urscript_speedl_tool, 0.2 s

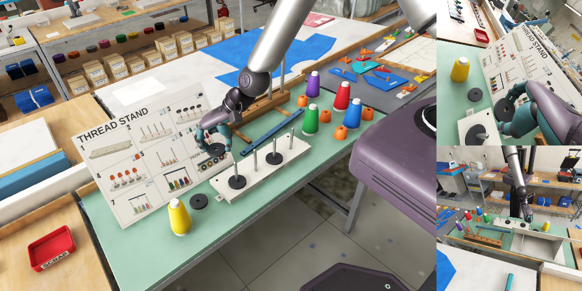R -67 527 621, -1 100 0, -97 -1 23, 50, tips 15 13 125, 24 78 125, 6 78 125, -10 43 56, -22 42 51. Base. Camera 690, -7 64 76, 99 11 0

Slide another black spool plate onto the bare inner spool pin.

speedl(in_tool([-0.119, -0.205, -0.043, 0.00, 0.00, 0.17]), a=5)
rq_move(162)
set_thumb([0.000, 0.000, 0.000])
set_index([0.000, 0.000, 0.000])
set_middle([0.000, 0.000, 0.000])
set_ring([0.000, 0.000, 0.000])
set_little([0.000, 0.000, 0.000])
set_base([0.000, 0.000, 0.00])
